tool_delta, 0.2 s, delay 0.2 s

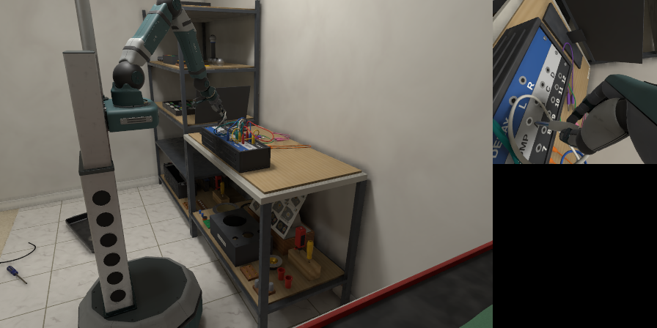R -111 364 1667, 53 84 -5, 3 4 100, 1, tips 15 35 124, 16 58 125, 6 45 63. Base. Camera 1339, 0 35 94, 100 0 0

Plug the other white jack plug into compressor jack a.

R502500502500500500499t503519493i504481492m500500500 B500500500
